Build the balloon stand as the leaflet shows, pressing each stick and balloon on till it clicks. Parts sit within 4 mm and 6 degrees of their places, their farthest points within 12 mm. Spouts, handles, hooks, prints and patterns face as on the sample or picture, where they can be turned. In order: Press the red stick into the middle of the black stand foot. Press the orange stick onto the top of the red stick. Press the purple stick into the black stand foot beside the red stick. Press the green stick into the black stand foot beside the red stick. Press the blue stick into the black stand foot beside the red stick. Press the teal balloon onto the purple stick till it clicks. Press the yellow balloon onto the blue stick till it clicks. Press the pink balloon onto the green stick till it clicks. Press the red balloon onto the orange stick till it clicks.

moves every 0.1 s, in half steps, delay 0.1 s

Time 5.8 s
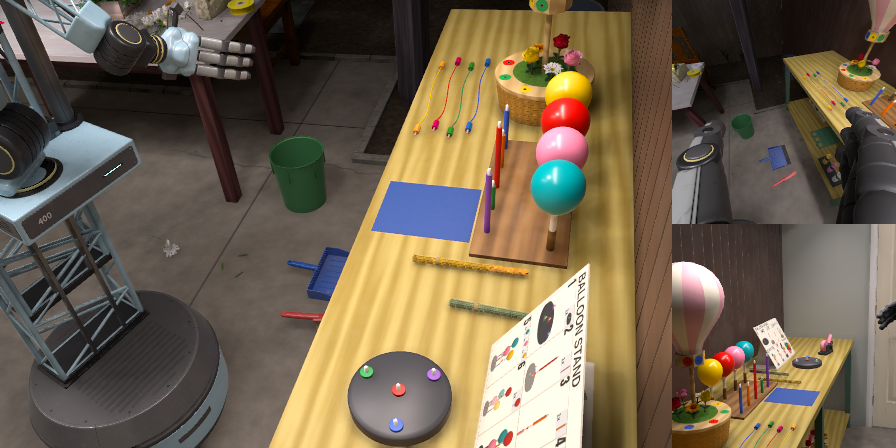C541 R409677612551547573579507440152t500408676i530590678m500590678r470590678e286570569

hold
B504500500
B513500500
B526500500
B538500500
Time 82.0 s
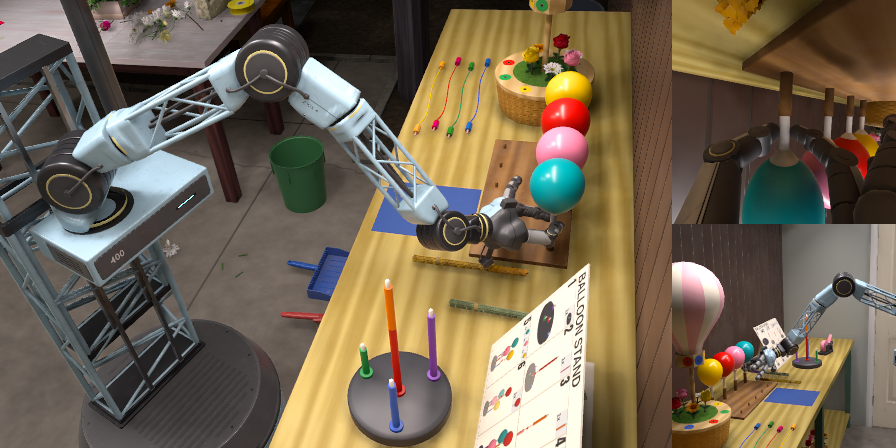C541 R587753520587535536462500593011t500482676i530624657m500517678r470624657e456642522

Rt500523489i500493506m500470484r500495505
R500498500t500531484i500492506m500460476r500493506
R498482501t500529485i500492506r500492506
R497466499t500527486i500492506r500492506
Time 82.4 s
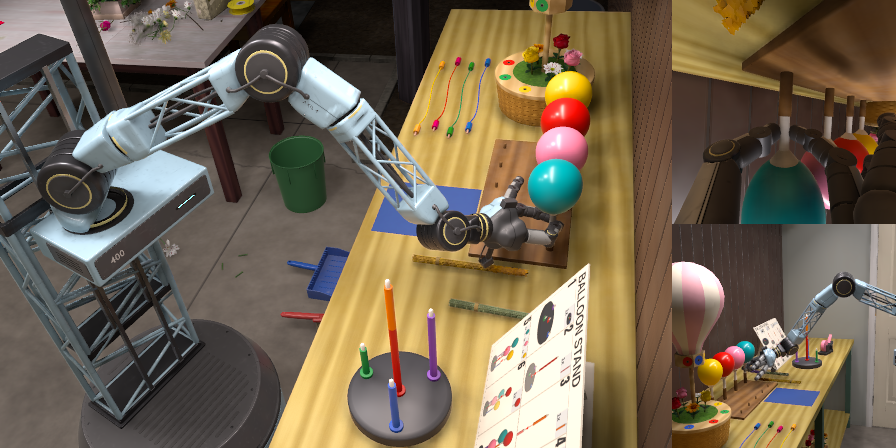C541 R587754520587535536462500593006t500485675i530619662m500515677r470620661e456642522

R496460498i500492505m500460476r500492506
R494464494500504500500i500492505r500492505
R481462484500510500500i500492505r500492505
R463452473500516500500i500492505r500492505
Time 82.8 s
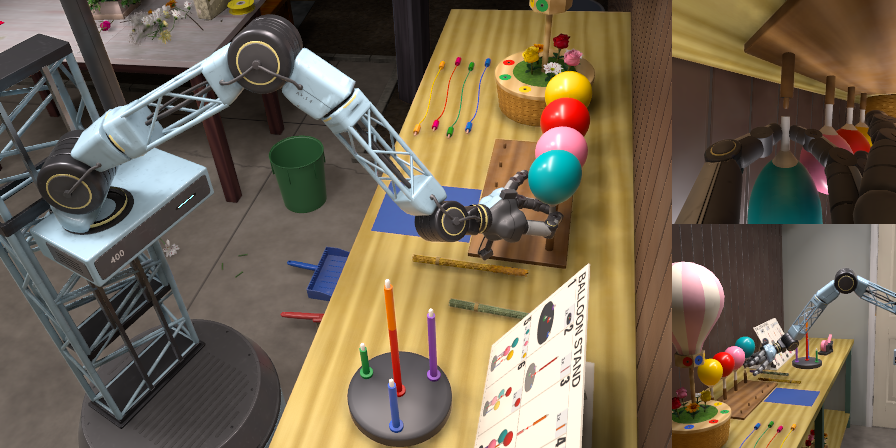C541 R586747520587535535463500593004t500487674i530609668m500514677r470610668e453636523

R444444457500526500500i500492505r500492505
R435442446500534500500i500491504r500492504
R430446442500538500500
R430454437500540500500
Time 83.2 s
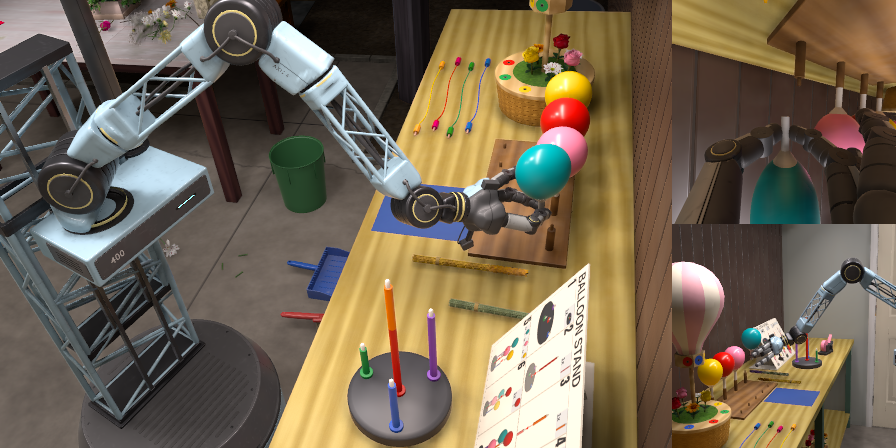C541 R574734510593534516483500599004t500487674i530597675m500514677r470599675e442618529

R430458434500542500500i500498501r500496501
R429460433500542500500
R427464429500542500500
R426468423499542498500
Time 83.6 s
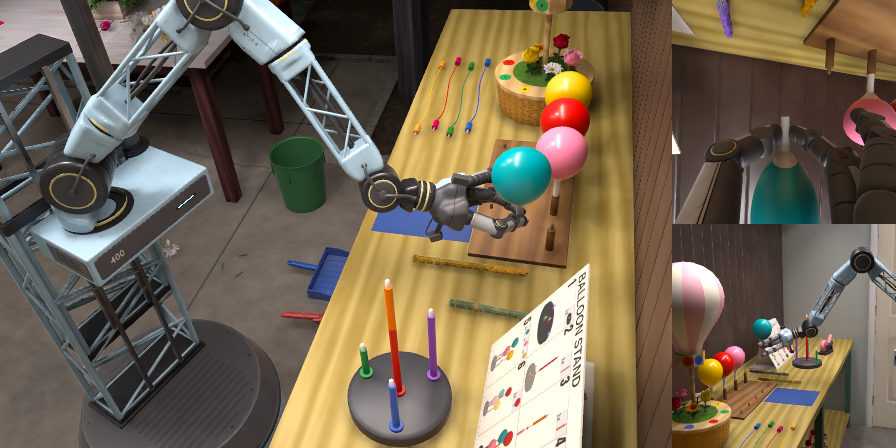C541 R561726497594534492508500600004t500487674i530595676m500514677r470595676e434610535

R427470420497540499500
R428472419498540501500
R430476418500542500500
R432480417500544500500
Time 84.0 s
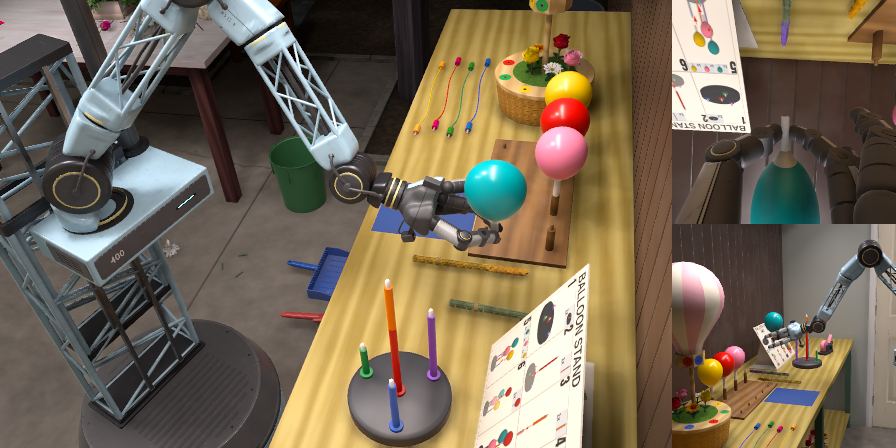C541 R546720480588534467536500593004t500487674i530594676m500514677r470594676e427603542

R435484420498542501500
R439484422498542501500
R439488422500542500500
R440488424500542500500
